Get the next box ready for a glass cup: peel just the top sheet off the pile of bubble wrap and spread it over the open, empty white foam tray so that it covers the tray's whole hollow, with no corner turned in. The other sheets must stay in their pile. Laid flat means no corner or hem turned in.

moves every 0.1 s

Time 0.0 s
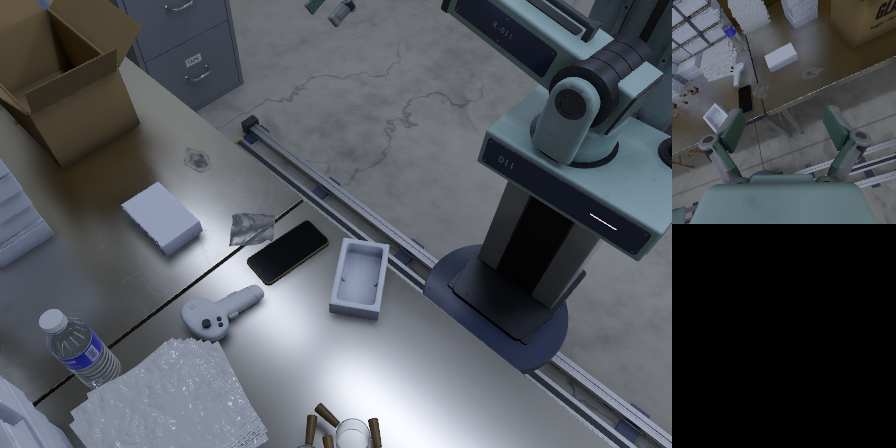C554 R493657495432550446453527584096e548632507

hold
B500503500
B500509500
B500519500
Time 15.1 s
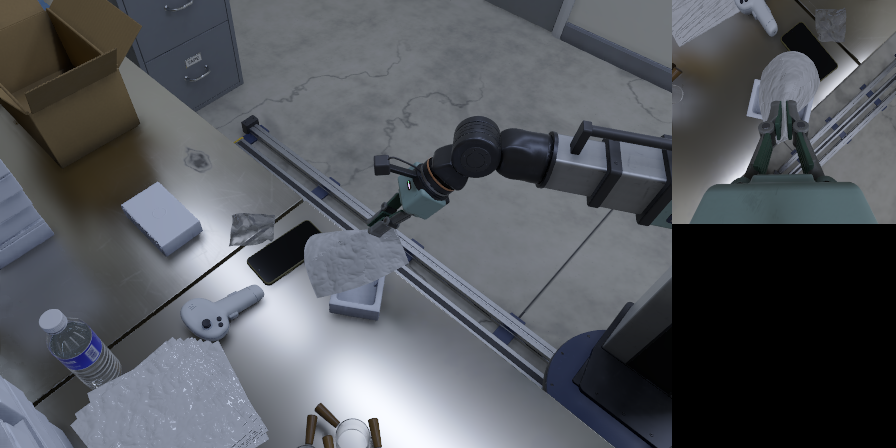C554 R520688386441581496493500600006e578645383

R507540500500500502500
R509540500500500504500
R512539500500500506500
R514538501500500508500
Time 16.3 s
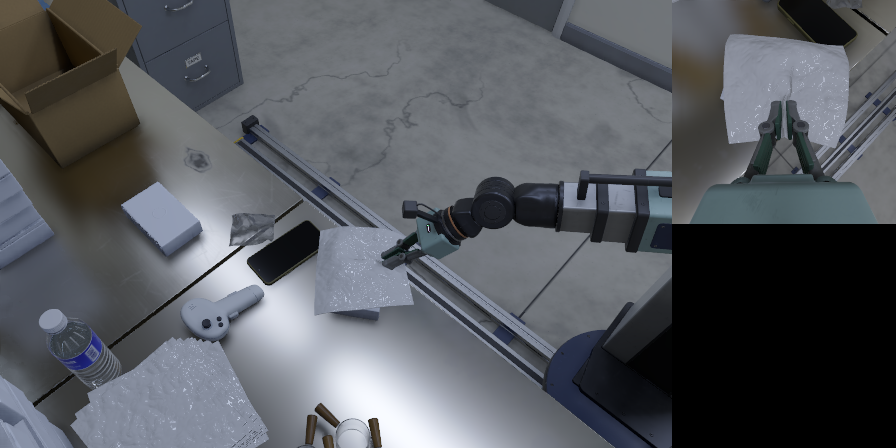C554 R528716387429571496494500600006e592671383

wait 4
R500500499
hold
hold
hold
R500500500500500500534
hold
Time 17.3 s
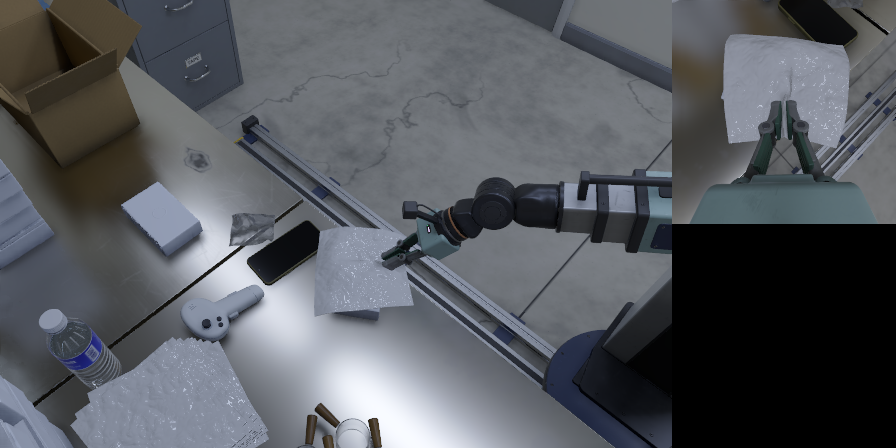C554 R528717387429571496494500600008e592671382

hold
hold
R500499500500500500505
R502495500
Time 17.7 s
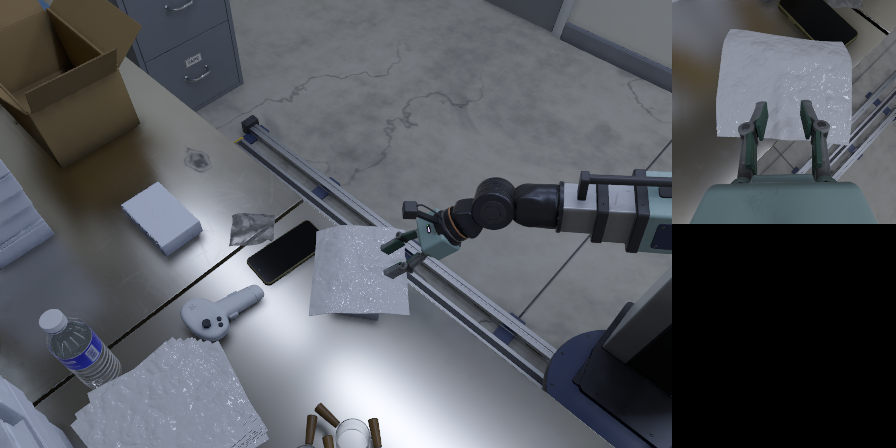C554 R528716387429571496494500600045e592671383

R503490500500500500512
R506479501
R508469501500500500510
R510457501
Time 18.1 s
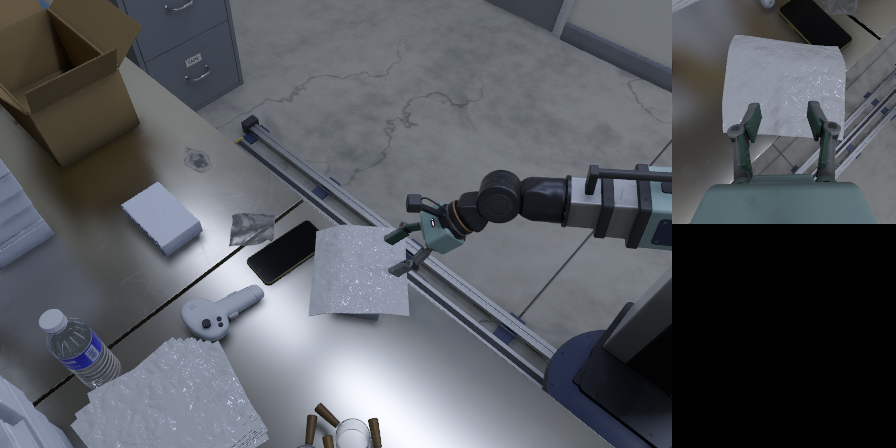C554 R530710387430571496494500600065e594666383

R509450500500500500504
R507449500
R505454500
R503466500
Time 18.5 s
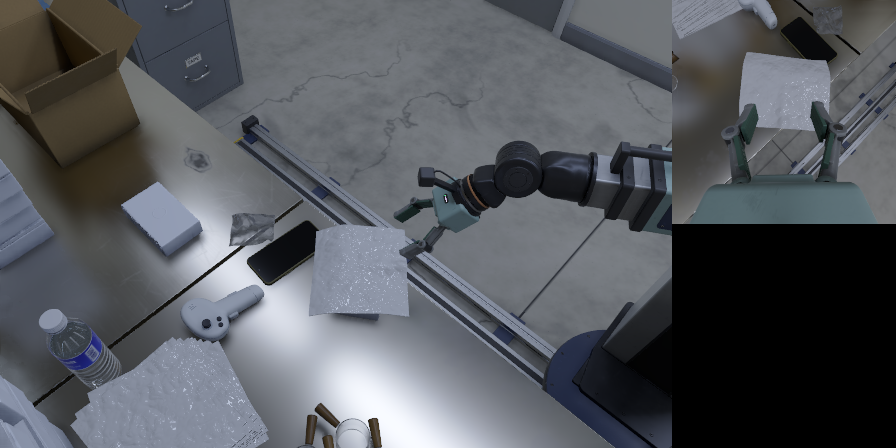C554 R533696387430571496494500600069e597652382

R502477500
R501488500
hold
hold
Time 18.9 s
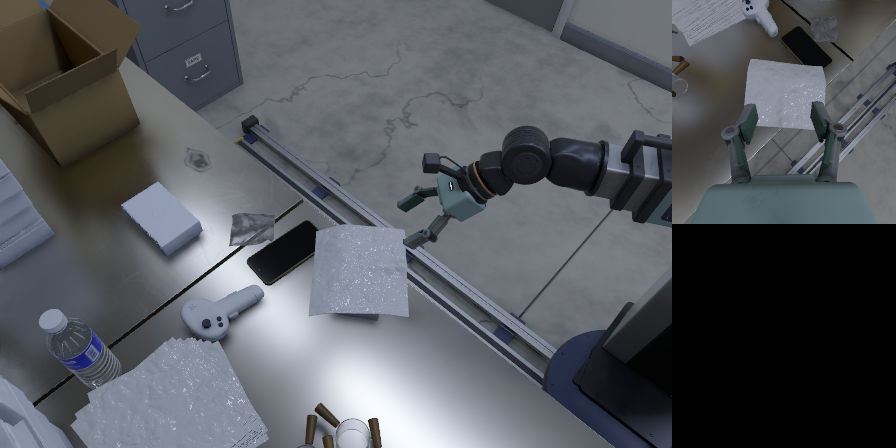C554 R533688387430571496494500600069e598647382

hold
hold
hold
hold
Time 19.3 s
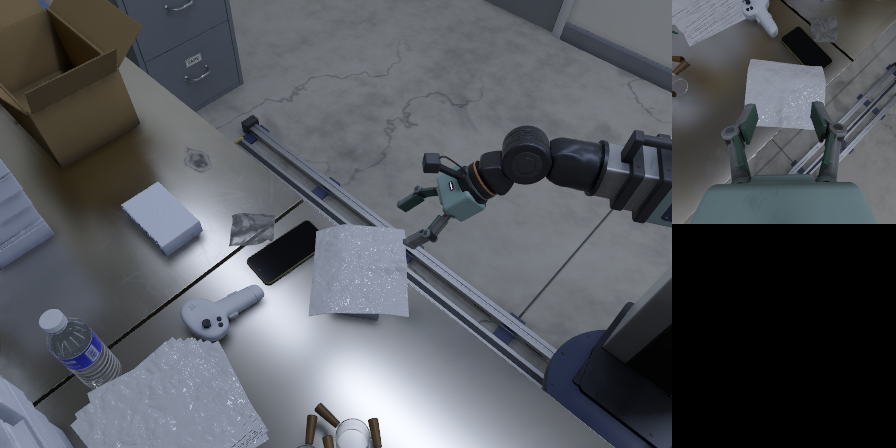C554 R533688387430571496494500600069e598647382

hold
hold
hold
hold
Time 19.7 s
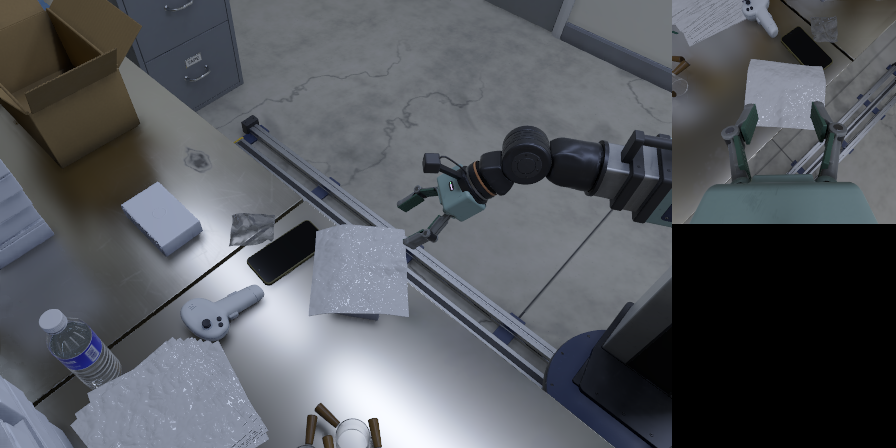C554 R533688387430571496494500600069e598647382

done
